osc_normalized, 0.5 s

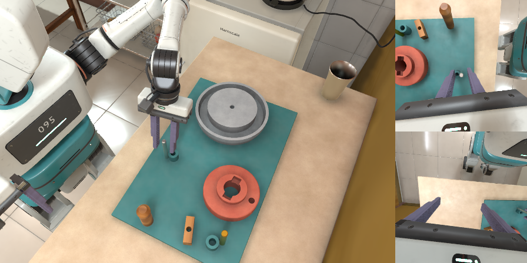R 323 -216 1223, 0 0 -100, 0 100 0, 128. L 380 162 1086, 7 -25 -97, -96 -26 0, 38. Camera 699 -155 1837, -30 45 -84, 83 55 0

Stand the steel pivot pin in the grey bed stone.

[0.000, 0.000, 0.000, 0.000, 0.000, 0.000, -1.00, 0.000, -0.001, -0.014, 0.000, 0.000, 0.000, 1.00]
